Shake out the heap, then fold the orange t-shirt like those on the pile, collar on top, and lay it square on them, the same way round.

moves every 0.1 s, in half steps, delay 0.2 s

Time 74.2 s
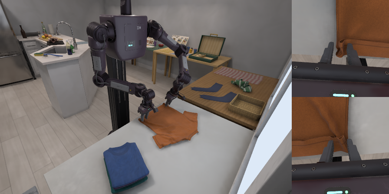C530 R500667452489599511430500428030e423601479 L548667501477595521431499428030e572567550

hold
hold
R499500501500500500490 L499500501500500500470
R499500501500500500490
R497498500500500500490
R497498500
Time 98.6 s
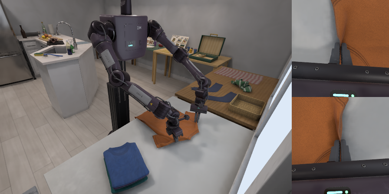C530 R550670407524597504538494408002e464579434 L595670452496597476406505535004e565569528

hold
hold
L494496503
hold
L496496504
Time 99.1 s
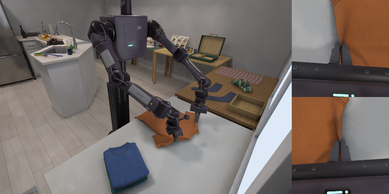C530 R550670407524597504538494408002e464579434 L595670452496597476406505535004e564569528

hold
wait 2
R496498501500500500538 L496498501500500500537
hold
L497496503
hold
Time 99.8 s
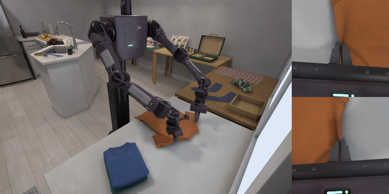C530 R550670407524597504538494408002e464579434 L594670452496597476406505535004e565569528

hold
hold
hold
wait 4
R499496501e507504513
Re504514521
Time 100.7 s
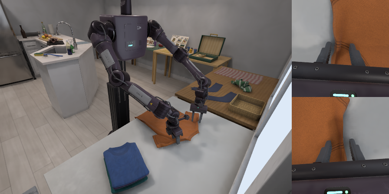C530 R550670407524597504538494408040e464579434 L595670453496597476406505535041e565569528

R496498504e503514523
R496498501500500500500e504512521
R497496503e504512521
R493474504e494514517 L497478506
R489444506e483516511 L497452511
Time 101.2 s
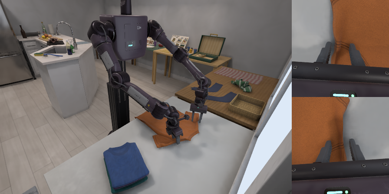C530 R550670407524597504538495408040e463583439 L594670453496597476406505535041e565569528

R486432508 L497442514
R483436511 L496446516
R481458515501506501500 L496462513497494500500
R480484520503516503500 L496484513494486500500
R480498525503524506500 L496496513492478500500
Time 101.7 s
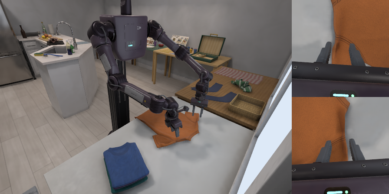C530 R548656409524597504538494408040e458589444 L594659455496597476406505535041e570567537

R480498531503526506500 L494496514490474498500
R480498539503528506500 L493494515490472498500
R478500546503530506500 L493494515489470500500
R480500553503530506500 L491496517489470500500e497506540
R481500561503530506500 L491498520490470498500
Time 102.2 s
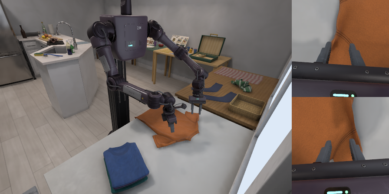C530 R542654418520598501514498401040e454594453 L593656459504595468401508511041e570570550

R482502568503530506500 L490498518490470498500
R482502576503530506500 L490496518489470500500
R482500582503530506500 L488496520489470500500
R482500587504530507500 L487496521490470498500
R483502595504532507500 L487496521490470498500
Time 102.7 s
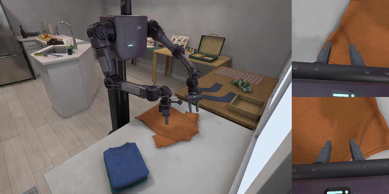C530 R538655434515599498487500401040e447599464 L592656464514591461402508484041e568572563

R483502600503530506500 L487496521490470498500
R483502603503528506500 L484498521490472498500
R485502607503528506500 L483498522490474498500
R487502607503528506500 L481498521490474498500
R486504609503526506500 L484498521490474498500
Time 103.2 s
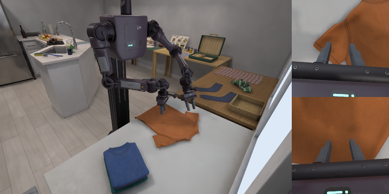C530 R534655464507600498456501410040e440601471 L588655470527587458412505453041e564573573

R487502607504524504500 L483498520493476499500
R489502606503522503500 L483498520493478499500
R489502600501522504500 L484498518493478499500
R489502592501520504500 L484498515493480499500
R492500561503512503500 L487498510496488499500
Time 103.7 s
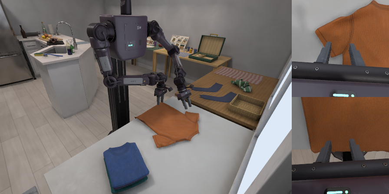C530 R531656491503600499437501422040e441601475 L584655476537583459424502435041e561574581

R497500523
L497498500500500500500
hold
hold
hold
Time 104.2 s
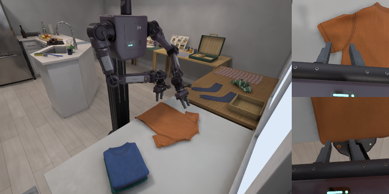C530 R530657505500600500430500429040e443600478 L582655478541582460431500428041e559574583

R497498500 B500503500
B500512500
B500524500
B500531500
B500529500
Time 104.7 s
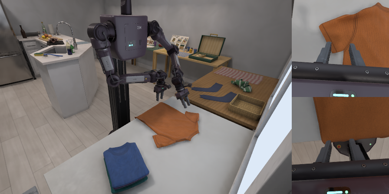C530 R531657506500600500430500428040e445600480 L583655479541582460430500428041e561574584

B500519500
hold
hold
hold
hold
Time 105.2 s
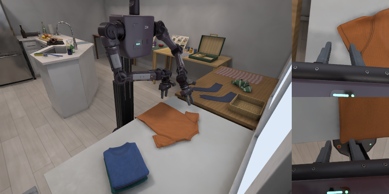C530 R541657516500600499430499428040e453600489 L594655490541582460431499428041e569574593

hold
hold
hold
hold
hold
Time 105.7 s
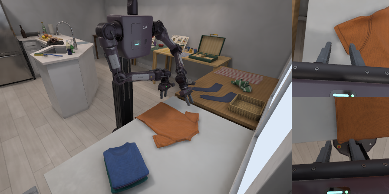C530 R540657515500600500430500428040e453600488 L592655488541582460430500428041e569574592

hold
R497504503 L503506494500500500504
R496510504 L510514487
R494514503 L510518482
R493518501 L510520482
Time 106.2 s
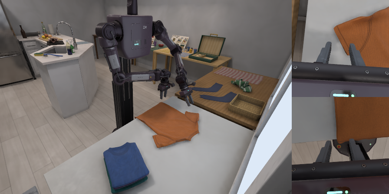C530 R539658515500600500430500428040e453600488 L593656487541582460431500428041e569575592

R493520501 L509522483
R493522501 L509524483
R496524501 L507526487
R499526501 L507526490
R499526501 L506524492
